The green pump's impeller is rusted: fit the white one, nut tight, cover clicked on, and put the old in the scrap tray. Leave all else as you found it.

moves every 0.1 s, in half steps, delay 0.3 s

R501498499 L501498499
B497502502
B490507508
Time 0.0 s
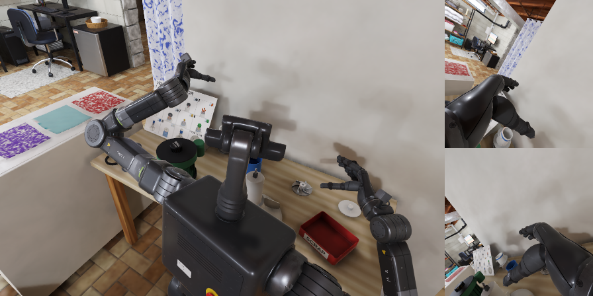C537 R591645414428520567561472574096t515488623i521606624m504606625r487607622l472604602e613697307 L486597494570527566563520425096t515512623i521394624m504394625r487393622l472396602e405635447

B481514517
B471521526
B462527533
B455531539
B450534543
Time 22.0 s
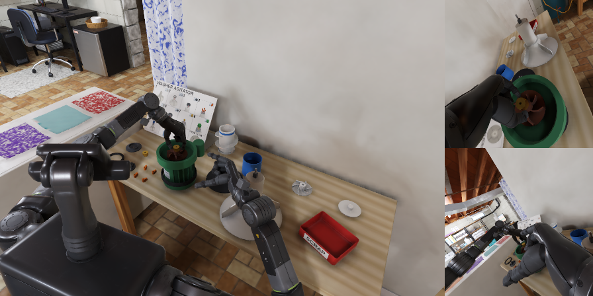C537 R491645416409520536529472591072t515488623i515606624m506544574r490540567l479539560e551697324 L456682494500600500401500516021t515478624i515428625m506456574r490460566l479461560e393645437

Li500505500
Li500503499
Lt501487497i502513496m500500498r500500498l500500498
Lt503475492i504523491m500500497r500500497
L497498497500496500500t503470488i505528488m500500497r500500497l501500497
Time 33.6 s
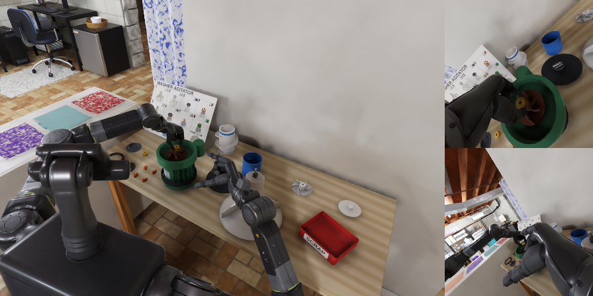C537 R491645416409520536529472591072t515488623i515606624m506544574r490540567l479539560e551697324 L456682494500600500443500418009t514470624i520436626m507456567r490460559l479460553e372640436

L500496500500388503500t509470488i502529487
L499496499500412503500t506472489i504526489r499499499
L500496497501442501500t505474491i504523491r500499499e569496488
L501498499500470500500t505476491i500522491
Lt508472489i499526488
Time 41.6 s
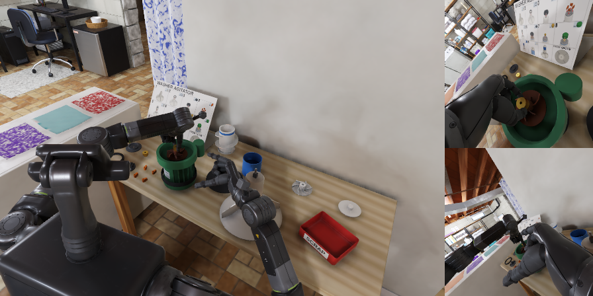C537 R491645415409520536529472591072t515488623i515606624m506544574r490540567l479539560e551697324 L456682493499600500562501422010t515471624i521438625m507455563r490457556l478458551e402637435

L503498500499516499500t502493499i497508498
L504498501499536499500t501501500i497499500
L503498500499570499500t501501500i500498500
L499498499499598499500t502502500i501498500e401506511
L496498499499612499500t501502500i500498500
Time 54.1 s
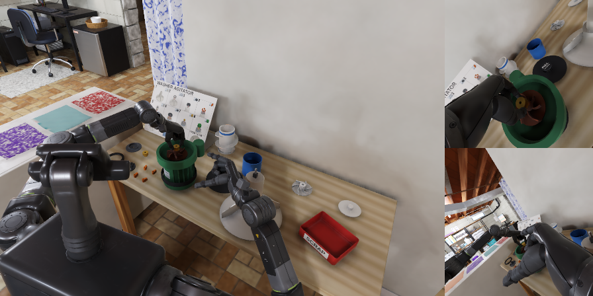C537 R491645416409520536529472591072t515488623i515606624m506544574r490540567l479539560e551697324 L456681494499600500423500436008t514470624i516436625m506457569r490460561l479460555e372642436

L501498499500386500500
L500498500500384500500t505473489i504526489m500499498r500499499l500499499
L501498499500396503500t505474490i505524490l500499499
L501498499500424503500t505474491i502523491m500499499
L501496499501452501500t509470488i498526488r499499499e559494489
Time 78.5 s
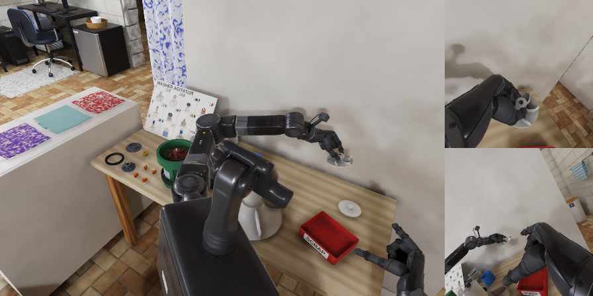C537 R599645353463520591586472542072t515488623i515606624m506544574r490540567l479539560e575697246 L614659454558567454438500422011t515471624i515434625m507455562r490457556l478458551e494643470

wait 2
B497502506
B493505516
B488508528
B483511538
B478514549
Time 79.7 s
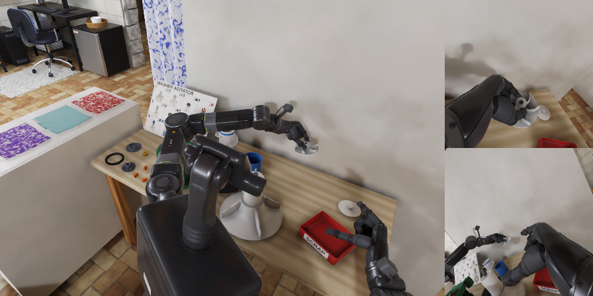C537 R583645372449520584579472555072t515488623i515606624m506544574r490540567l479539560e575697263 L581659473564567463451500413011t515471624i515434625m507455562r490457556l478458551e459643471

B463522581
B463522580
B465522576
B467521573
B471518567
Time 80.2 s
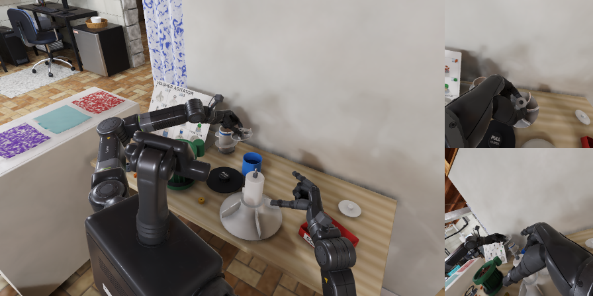C537 R546645399428520566560472575072t515488623i515606624m506544574r490540567l479539560e570697291 L516659495572567483477500403011t515471624i515434625m507455562r490457556l478458551e400644459

B474516560
B477515551
B481513541
B487509530
B492505519
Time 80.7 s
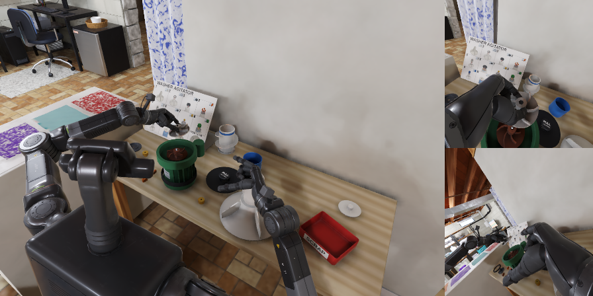C537 R505645414412520543537472589072t515488623i515606624m506544574r490540567l479539560e556697318 L449659498574567503505500400011t515471624i515434625m507455562r490457556l478458551e345644429

hold
hold
hold
hold
hold
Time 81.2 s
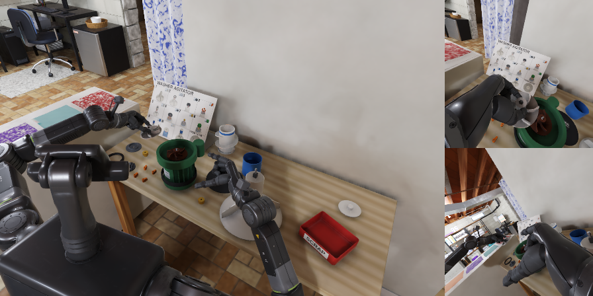C537 R492645415409520536530472591072t515488623i515606624m506544574r490540567l479539560e552697323 L429659495574567509513500401011t515471624i515434625m507455562r490457556l478458551e335644420

hold
hold
hold
R493506516496502496500t500503501i500498501
R484512535492504491500t500508502i500492502
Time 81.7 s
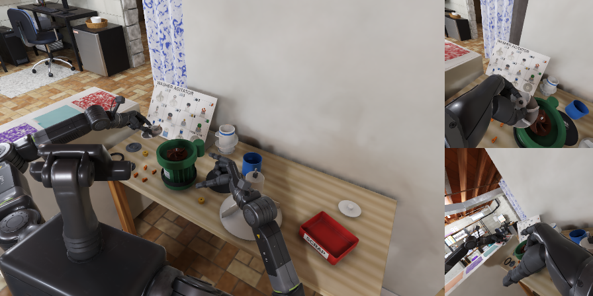C537 R492645415409520536530472591072t515488623i515606624m506544574r490540567l479539560e552697323 L430659495574567509513500401011t515471624i515434625m507455562r490457556l478458551e335644420

R474520559487508487500t500511501i500488501
R470526575485510484500t500512500i500489500
R467530583482510482500t500510500i500493499
R464532589482512479500t500511500i500492500
R463530587482512479500t500512500i500488500
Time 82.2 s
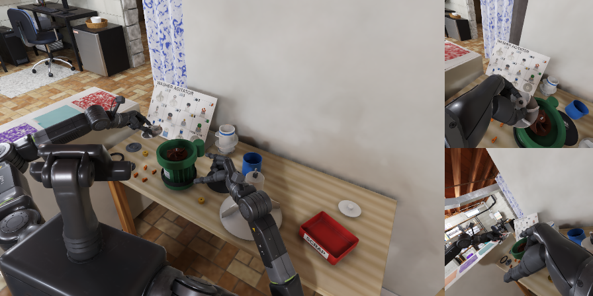C537 R489648423411527537531475592060t515496625i515596627m506544574r490540567l479539560e551696332 L430659495574567509513500401011t515471624i515434625m507455562r490457556l478458551e335644420

R463532587480512480500t500511500i500489500
R464532589480512480500t500510500i500490500
R464534592479514479500t500504499i500496499r500500499l500500499e446468587
R464532589479514479500t500498500i500498500l500501500e442466583
R463532590482512479500t500502500i500498500
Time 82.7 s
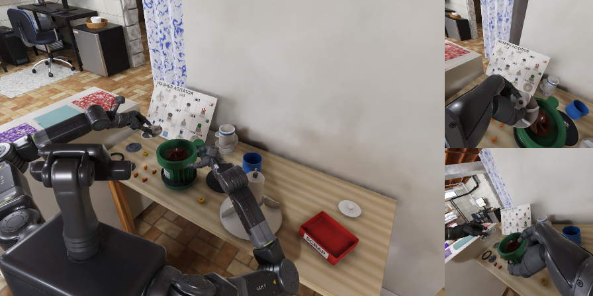C537 R480658446421548538536485592033t515513625i515579626m506544574r490540567l479539560e543691356 L430659495574567509513500401011t515471624i515434625m507455562r490457556l478458551e335644420

R463534590482512479500t500506499i500493499m500500499l500500499e449444573
R463532590480512480500t500502500i500499500m501500500l500499500e456420569
R467530583482512482500t500504500i500496500m501500500e459410561
R471526573485510484500t500499501i500502501m500500501l500500501e453416552
R480520556489508486500e452442539
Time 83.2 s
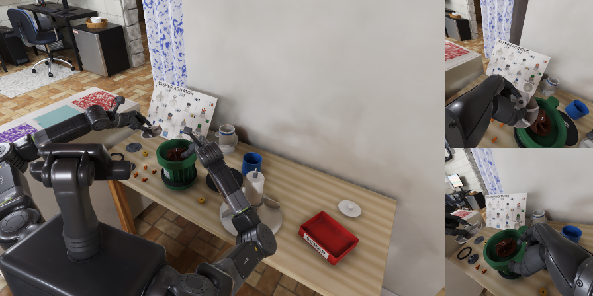C537 R471668471436569535543495590024t515519624i516573625m506544574r490540566l479539559e529680377 L430659495574567509513500401011t515471624i515434625m507455562r490457556l478458551e335644420

R487510538493506490500
R494504517
R500500503
hold
hold
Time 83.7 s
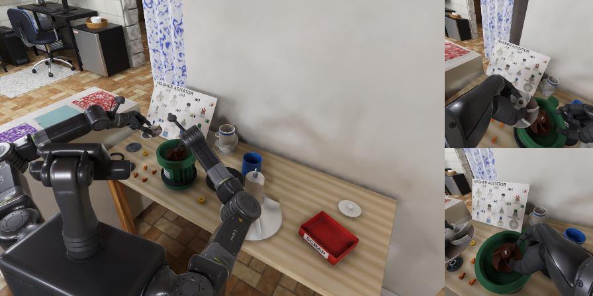C537 R464675488449581529550500587023t515520625i516573626m506544575r490540566l478539560e518662389 L430659495574567509513500401011t515471624i515434625m507455562r490457556l478458551e335643420

hold
hold
hold
R503496497
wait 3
R491512503e493494504
R483526508e489492506
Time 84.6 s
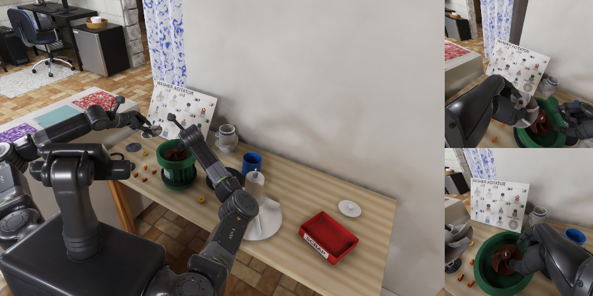C537 R464675489449581530550500586023t515520625i516573626m506544575r490540566l478539560e517662389 L430659495574567509513500401011t515471624i515434625m507455562r490457556l478458551e335643420

R476536513e480500508
R474538511
R477536508
R484526507e480502506
R491512503e487496504
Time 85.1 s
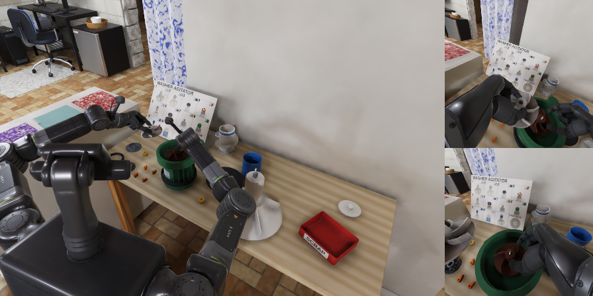C537 R460681491449581530550500587023t515520625i516573626m506544575r490540566l478539560e515661390 L430659495574567509513500401011t515471624i515434625m507455562r490457556l478458551e335643420

Re494496503
R500498497
hold
Rt500505500i500496500
Rt500507500i500494500
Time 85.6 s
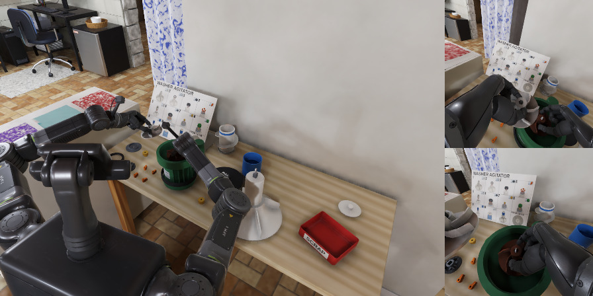C537 R457687493449581530550500586023t515520625i516573626m506544575r490540566l478539560e512662391 L430659495574567509513500401011t515471624i515434625m507455562r490457556l478458551e334643420

Ri500494500
Rt500506499i500493499
Ri500495499
Rt500508498i500492498m500500498r500501499l501500498
R500496497t501509498i501491498m500500497r500500497l501500497
R500488497t501510498i501490498m500500497r500500497
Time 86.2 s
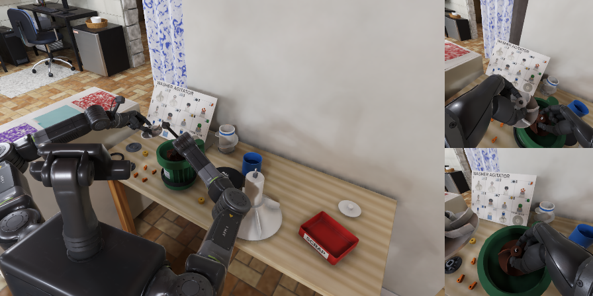C537 R457686493449581530550500586014t515526625i516567626m506544575r490540566l478539560e512662391 L430659495574567509513500401011t515471624i515434625m507455562r490457556l478458551e335643420

R500476497t501511497i502489497m500500497r500500497l501500497e501476504
R500456497t501513497i501488497m500500497r500500497e503460506
R503442494t502514496i502486496m500500497r500500497l500500498e503458506
R510432490500502500500t502515496m500500497r500501497l500501498
R521432485501506501500t502516496i503484495m500500497 L504500496
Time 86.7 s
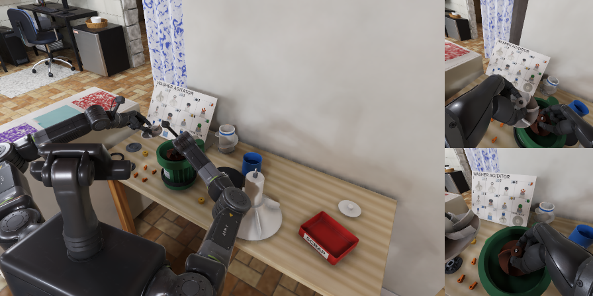C537 R457685493449581530550500586012t515528624i515565626m506544571r490540562l479539557e512661391 L430659495574567509513500401011t515471624i515434625m507455562r490457556l478458551e335644420

R545438469504512504500t502517495i502483494m500500497l500501499 L520508494499498504500
R570450451506518506500t502518495i502482494r500501499l500501499 L541520493499498510500
R587456443507522507500t502519494i503481493l500501499 L567534493498496516500
R589458440508522509500 L582544492498496518500
R588458438508524509500t503521493i504479492m500501499r499501499l500500499 L585548492498494518500
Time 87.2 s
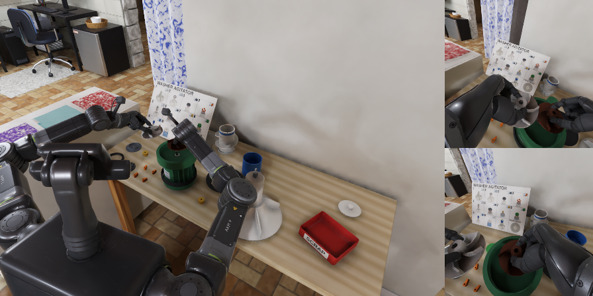C537 R463668489450579535556499583011t515529624i515565625m507544566r490541559l479540553e522652389 L432661495572568509513499401011t515471624i515434625m507455562r490457556l478458551e338643423

R585460438507524507500t503522493i504478492 L576542492498494518500e575498536
R585458438507522507500t503523492i503477492m500501498r500501498l500501499 L561534490498496516500e568496529
R587458440507522507500 L541520493500498508500e545498517
R588458438507524507500 L521510496500498503500
R587458440507524507500e548502447
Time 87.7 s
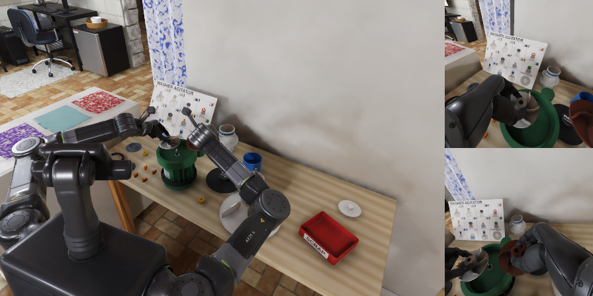C537 R484659476454574549571497571011t515529624i517565625m507545564r490542558l478541552e539652379 L450672494561578510517499401011t515471624i515435625m507455562r490457556l478458551e353644431

R587456440507524507500
R585458441507522507500
R581462445507522507500
R574466450506520506500
R557472461504516504500
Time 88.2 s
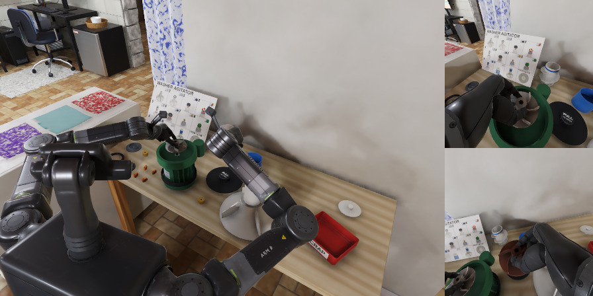C537 R507648461461567563584498554011t515529624i515565626m507545563r490543556l478542551e553651365 L455675493558581511518500402011t515471624i515435625m507455562r490457556l478458551e358644433

R537478472503510503500
R517488486
R506494494
hold
hold
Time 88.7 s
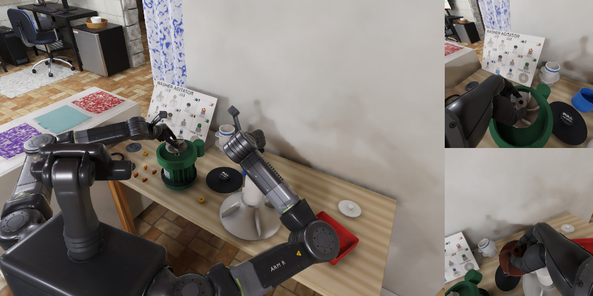C537 R524640450468562572592500540011t515529624i515565626m507545563r490543556l478542551e560650353 L455675493558581511518500402011t515471624i515435625m507455562r490457556l478458551e358644433

L499498496
L497502494
L496506496
L497508497
L499510499
L500510497
